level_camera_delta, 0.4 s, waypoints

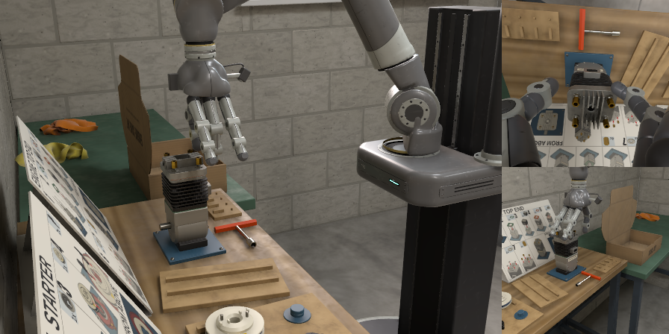R -99 314 1038, 0 100 -2, 39 -2 -92, 74, tips 0 -50 176, 30 125 157, 0 48 178, -30 124 157. Base. Camera 1364, -1 33 95, 100 2 0

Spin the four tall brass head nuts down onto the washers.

R472500488500500500499t500500500i500500500m500500500 B500500500
